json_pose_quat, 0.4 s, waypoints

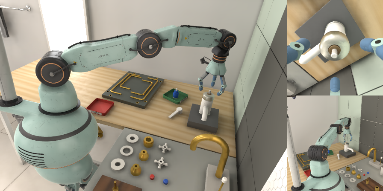R 333 -618 194, 0 2 -100, 35 -94 -2, 83, tips 0 -50 147, 43 25 146, -43 25 147. Base. Camera -609 -526 696, 81 22 -54, 29 -96 4
{"arm": {"position": [0.333, -0.618, 0.194], "rotation": [0.008, -0.984, -0.177, -0.001], "gripper": 0.083, "thumb": [0.000, -0.050, 0.147], "index": [0.043, 0.025, 0.146], "middle": [-0.043, 0.025, 0.147]}, "base": [0.000, 0.000, 0.000]}

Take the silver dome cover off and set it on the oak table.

{"arm": {"position": [0.333, -0.617, 0.158], "gripper": 0.068, "thumb": [0.000, -0.041, 0.147], "index": [0.036, 0.021, 0.146], "middle": [-0.036, 0.021, 0.147]}}
